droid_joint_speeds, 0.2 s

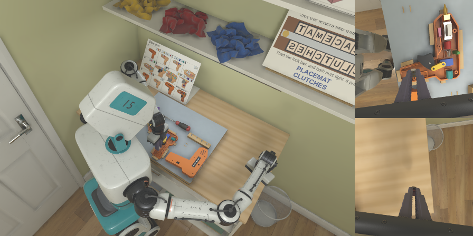R joints 85 44 -80 62 84 -95 12, 575 -376 104, -1 0 -100, 8 -100 0, 8. L joints 105 29 -111 128 -89 71 27, 312 89 68, 0 0 -100, 94 34 0, 12. Torso joints 376. Base. Camera -85 -565 1342, 38 48 -79, 82 -58 4

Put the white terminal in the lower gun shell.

[0.00, 0.00, 0.00, 0.00, 0.00, 0.00, 0.00, 0.96, -0.09, -0.05, -0.07, -0.03, -0.13, -0.05, 0.04, 0.93, 0.000, 0.000, 0.000, 0.00]
